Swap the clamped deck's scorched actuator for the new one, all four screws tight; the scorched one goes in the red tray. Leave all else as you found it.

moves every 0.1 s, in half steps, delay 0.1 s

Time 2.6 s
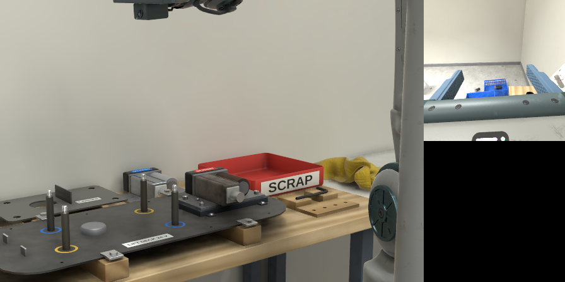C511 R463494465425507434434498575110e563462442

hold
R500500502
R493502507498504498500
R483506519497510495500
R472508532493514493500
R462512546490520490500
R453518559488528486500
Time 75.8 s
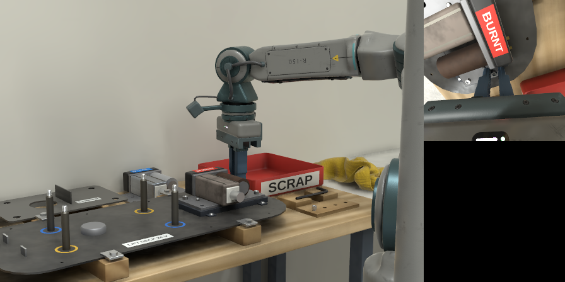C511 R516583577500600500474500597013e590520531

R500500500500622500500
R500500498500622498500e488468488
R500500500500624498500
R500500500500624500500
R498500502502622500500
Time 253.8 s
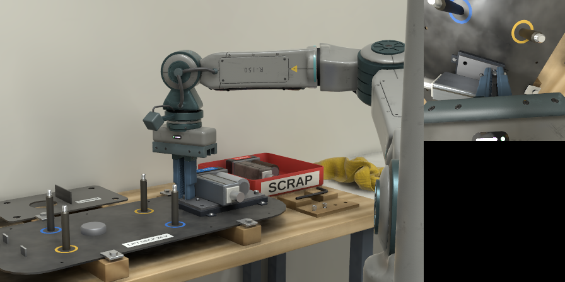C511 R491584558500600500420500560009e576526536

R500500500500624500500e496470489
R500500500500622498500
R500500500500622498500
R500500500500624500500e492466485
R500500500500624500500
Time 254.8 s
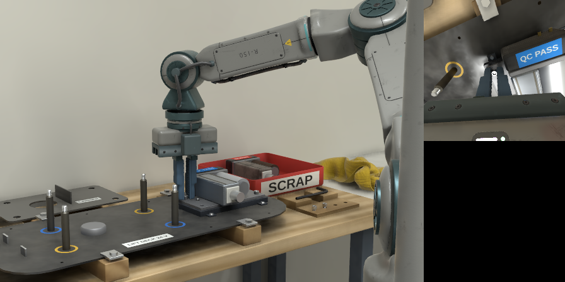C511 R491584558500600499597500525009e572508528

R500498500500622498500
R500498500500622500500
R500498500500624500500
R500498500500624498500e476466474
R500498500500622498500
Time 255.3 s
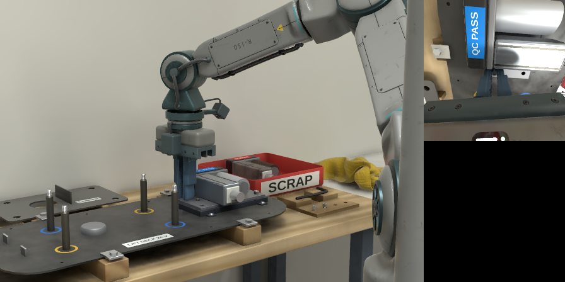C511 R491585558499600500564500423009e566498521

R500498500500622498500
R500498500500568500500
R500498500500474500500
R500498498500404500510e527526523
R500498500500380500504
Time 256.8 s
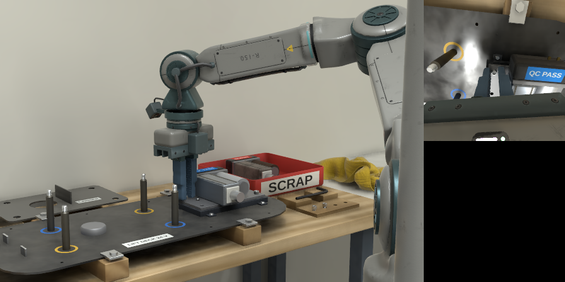C511 R491584558500600500559500581013e573512530

R502500500500378500500
R500500500500378500500e508538515
R500500500500378500500
R500502500500378500500
R498500500500376500500e502534513
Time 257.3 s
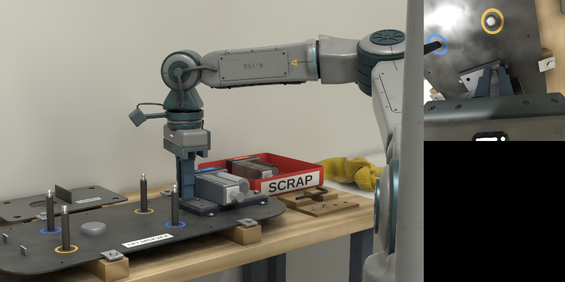C511 R491584558500600500453500588013e576522534

R498500500498376500500
R500500500498378500500
R500500500500378502500e503528509
R500500500500376502500
R502502500500376500500e501530508
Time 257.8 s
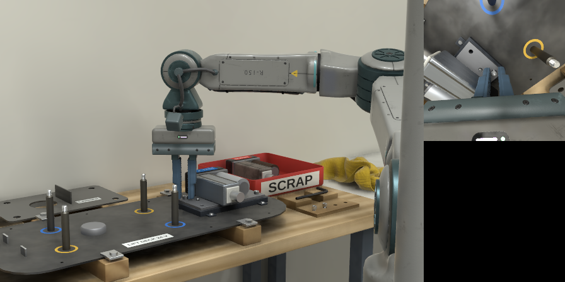C511 R491584558500600500400500495013e576530537

R500500500500376500500
R500500500500378500500
R500498500500432500487
R500500498500526500500e500500500
R500500500500596500500
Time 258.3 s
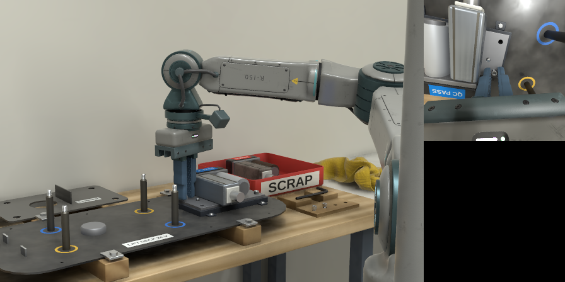C511 R491584558500600500437500422009e576535539

R500500500500620500500e501476494
R500500500500622498500
R500500500500622498500e497476493
R500500500500624500500
R500500500500624500500
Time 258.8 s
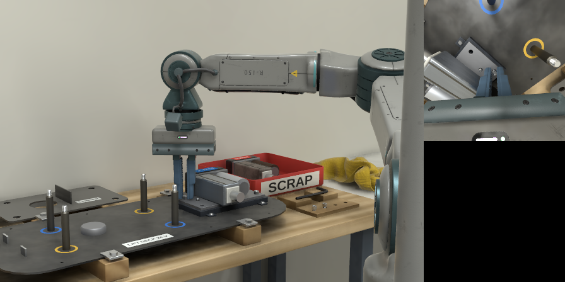C511 R491584558500600500402500519009e576530537

R500500500500624500500e497472491
R500500500500624498500
R500500500500622498500e496472489
R500500500500622498500
R500500500500622500500
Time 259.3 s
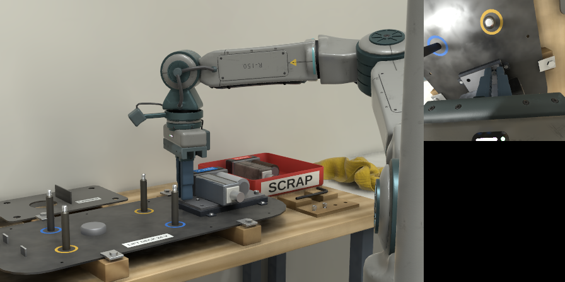C511 R491584558500600500475500597009e575522534

R500500500502624500500e494466485
R500500498500624498500
R500500498500622498500
R500500498500622500500e489464482
R500500498500624500500
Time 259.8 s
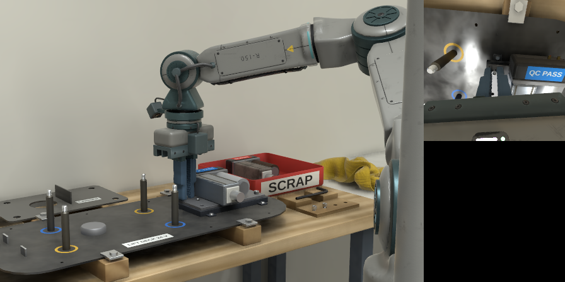C511 R491584558500600500576500565009e573513530

R500500498500624498500
R500500498500622498500e481464479
R500500498500622500500
R500498498500622500500
R500498498498622500500
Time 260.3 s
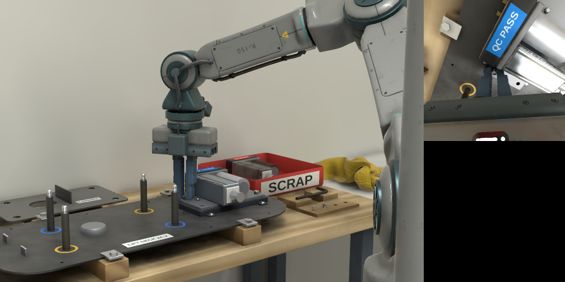C511 R491584558499600500591501459009e569503525

R500498498498624500500e476470476
R500498500500624498500
R500498500500622498500
R500498498500596500500
R500498500500548500500
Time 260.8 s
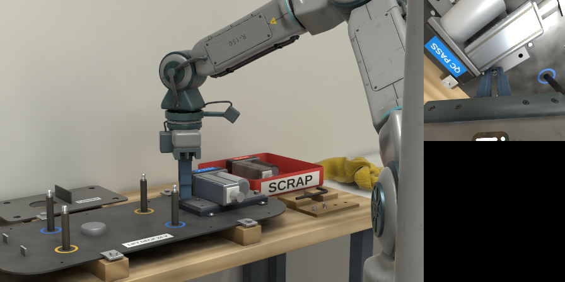C511 R491585558500600500505500400008e562494517

R500500500500514500500
hold
hold
R500500500500500500510
R500500500500500500508
hold
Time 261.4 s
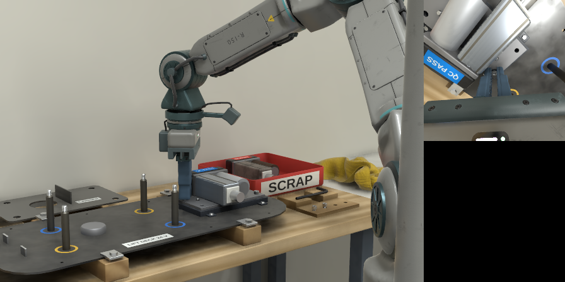C511 R491584558500600500492500400018e561492516

hold
R500490498500494500500
R500472498500482500500
R502446500500462500500e519494497
R504420503500442500500
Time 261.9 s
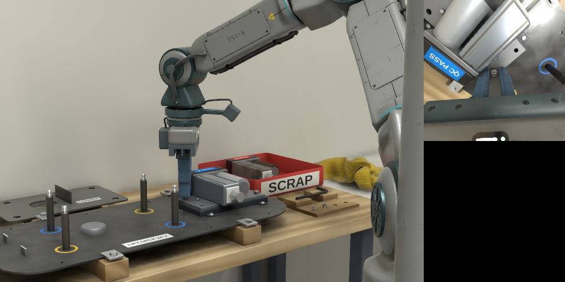C511 R491582557500600500498500400016e561492515

R527424509500422500500
R562452515500404500500
R593480524498392500500e588514507
R607496528498384500500e598524509
R609500529500382500500e601530505
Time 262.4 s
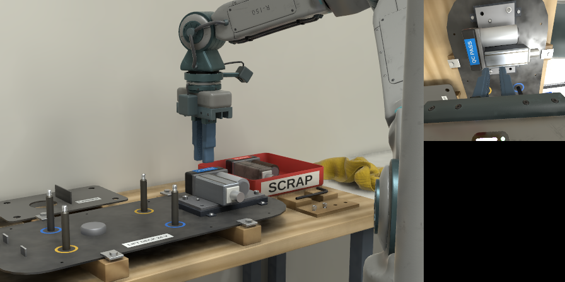C511 R502567560500600500567500426016e575491514

R611500527500382500500e599534503
R611502527500384500500e595540500
R609508527500386500500e592546497
R597528525500396500500e581552500
R583558522500412500500e570560506
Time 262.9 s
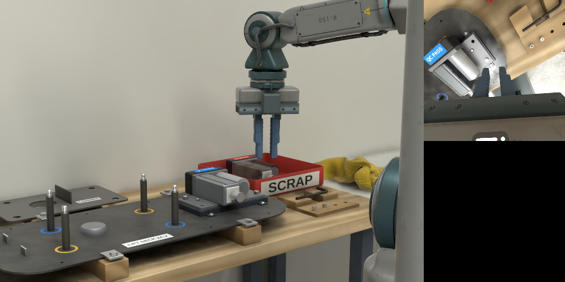C511 R532568568500600500598500522016e601501515

R568582518500424500500e559564510
R560590514500434500500e553564509
R551578511500446500500e541556507
R537558508500460500500
R519534505500476500500
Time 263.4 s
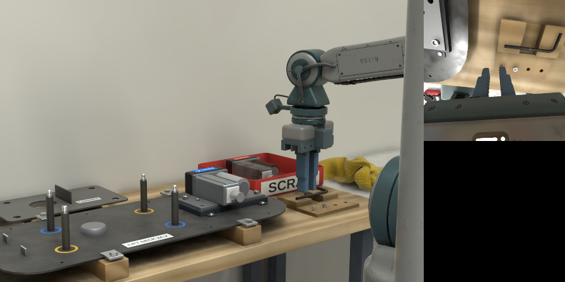C511 R550587573500600500563500578016e617517517

R508512501
R502502500
hold
hold
R500504500500498500497
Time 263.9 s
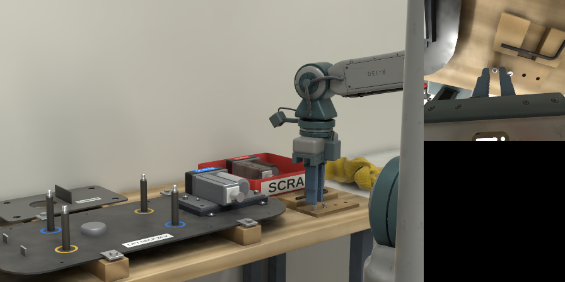C511 R553591574500600500554500584016e619520517

R500510500
R500512500500498498500
R500510500500498498500
R500508500
hold
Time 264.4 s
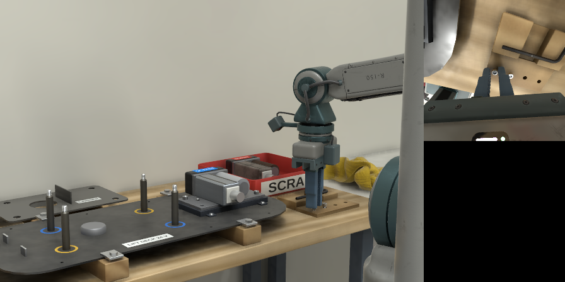C511 R553593574500600500552500585013e619521517

hold
R500500500502500500487
hold
hold
hold
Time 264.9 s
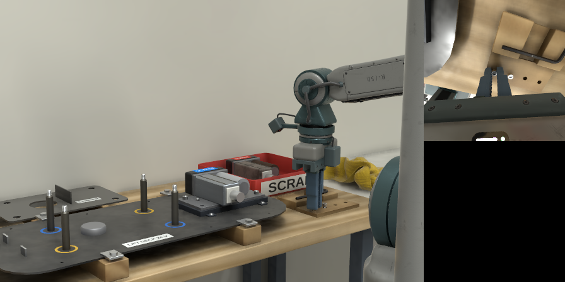C511 R553594574500600501552499585008e619521517

R500496500500498500500
R500482500500486500500
R500462500500470500500
R500432500498450500500e501488492
R500408500498432502500e499486492
R500394500500420502500e497482491
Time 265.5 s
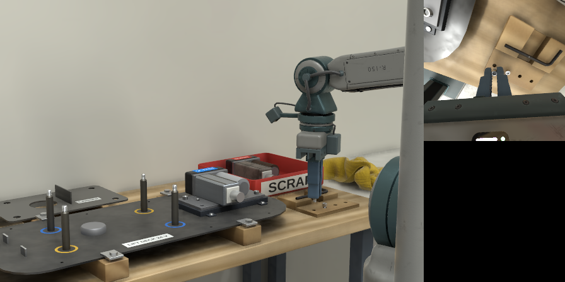C511 R553586574500600501533499594008e619519516

R496390499500414500500e490480496
R479404490500410500500e483486505
R459428481500408500500e475492514
R432460468500404500500e467504525
R408484458500402500500e458512533
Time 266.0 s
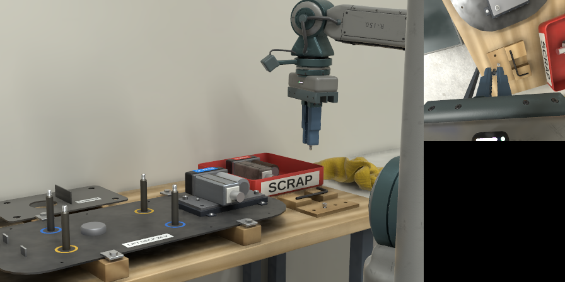C511 R549560572499600500457500590008e616515516

R397498452500402500500e449516540
R395500450500402500500e442500533
R395502450500402500500e434490527
R393500449500400500500
R395502450500400502500
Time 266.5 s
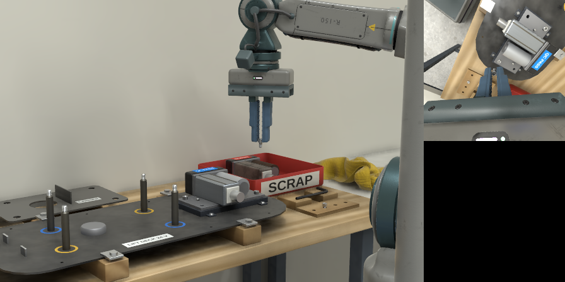C511 R523558559500600500402500522008e602516525

R401508453500402502500e427500524
R421528462500404500500e440506520
R444552472500408500500e459534526
R472580487498414502500e485562530
R491590494500422502500e500570526
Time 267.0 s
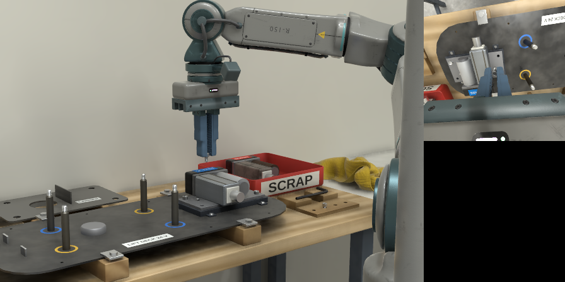C511 R500564548500600500422500438008e585520532

R498576498500440500500
R500552500500460500500
R500526500500480500500
hold
hold
